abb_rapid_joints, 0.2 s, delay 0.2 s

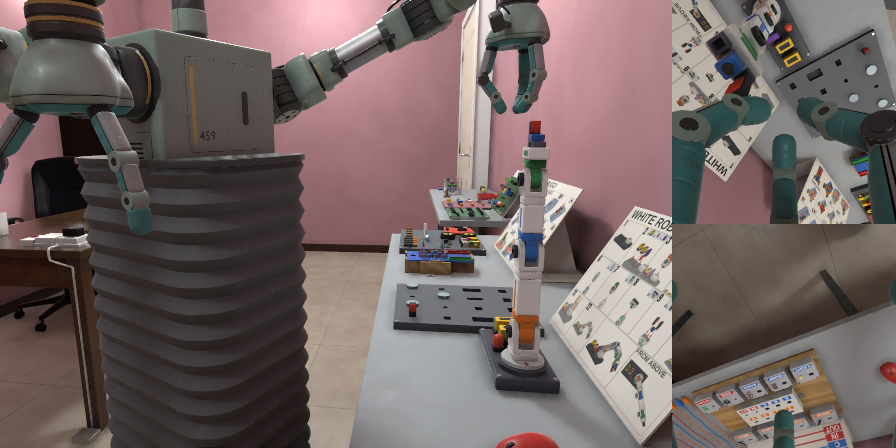R joints 101 80 -84 130 -123 127 125, 329 -382 348, 0 0 -100, 49 87 0, 142, tips 0 -82 147, 71 41 147, -71 41 147. L joints 121 28 -110 74 154 -115 105, 565 203 462, 1 2 -100, -90 -43 -2, 23, tips 0 19 147, 17 -9 146, -17 -9 146. Torso joints 421. Base. Camera 763 -602 413, -56 81 -18, 82 57 -2
T_ROB_R: MoveAbsJ [101.1,80.1,-84.5,129.6,-122.6,126.5,125.4], vmax, fine, tool0;
T_ROB_R: g_MoveTo 142.1;
T_ROB_R: Set_thumb [0.0,-81.8,146.7];
T_ROB_R: Set_index [70.7,40.8,146.7];
T_ROB_R: Set_middle [-70.7,40.8,146.7];
T_ROB_L: MoveAbsJ [120.8,28.1,-109.9,73.7,153.8,-115.3,105.1], vmax, fine, tool0;
T_ROB_L: g_MoveTo 22.5;
T_ROB_L: Set_thumb [0.0,19.2,146.7];
T_ROB_L: Set_index [16.9,-9.2,146.2];
T_ROB_L: Set_middle [-16.9,-9.4,146.4];
Set_torso [420.9];
Set_base [0.0,0.0,0.0];

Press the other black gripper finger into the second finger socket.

T_ROB_R: MoveAbsJ [101.1,80.1,-84.5,129.4,-122.7,126.5,125.2], vmax, fine, tool0;
T_ROB_L: MoveAbsJ [118.9,41.1,-111.0,99.7,142.8,-104.4,111.9], vmax, fine, tool0;
T_ROB_L: g_MoveTo 23.6;
T_ROB_L: Set_thumb [0.0,19.2,146.8];
T_ROB_L: Set_index [17.0,-9.4,146.1];
T_ROB_L: Set_middle [-16.8,-9.4,146.5];
Set_base [-0.1,0.0,0.0];
